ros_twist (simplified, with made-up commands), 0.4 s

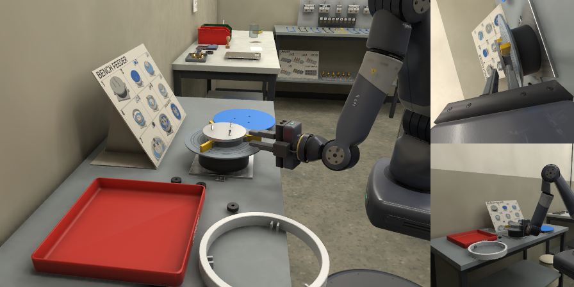R 470 192 102, 97 -21 -10, -10 2 -99, 19. Camera 216 1001 479, 37 -83 -42, -91 -42 1

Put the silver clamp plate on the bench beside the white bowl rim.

twist: {linear: {x: 0.050, y: -0.004, z: -0.009}, angular: {x: -0.01, y: 0.00, z: 0.00}}
gripper: {position: 0.016}
